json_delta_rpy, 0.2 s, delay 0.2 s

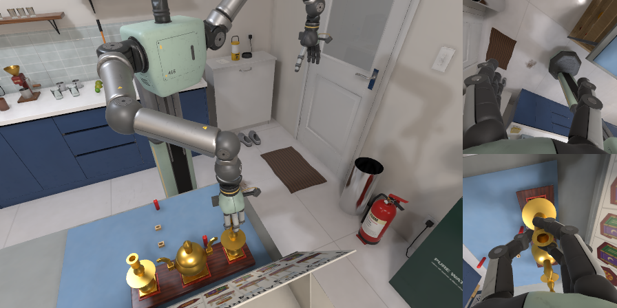R 647 -255 227, 5 -4 -100, 87 -49 6, 24, tips 0 -18 144, 23 -2 145, 0 24 146, -23 1 144. L 456 472 516, 0 0 -100, 0 -100 0, 126, tips 0 76 145, 23 -74 147, 0 -74 147, -23 -74 147. Base. Camera 990 -592 906, -55 55 -63, 73 68 -3

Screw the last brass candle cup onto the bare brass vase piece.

{"right": {"rotation": {"roll": 0.2, "pitch": -0.4, "yaw": 0.5}, "grip": 0.21, "thumb": {"thumb_x": 0.0, "thumb_y": -3.0, "thumb_z": 1.0}, "index": {"index_x": 0.0, "index_y": 1.5, "index_z": 0.1}, "middle": {"middle_x": 0.0, "middle_y": 5.1, "middle_z": 1.0}, "ring": {"ring_x": 0.0, "ring_y": 1.3, "ring_z": 0.1}}}
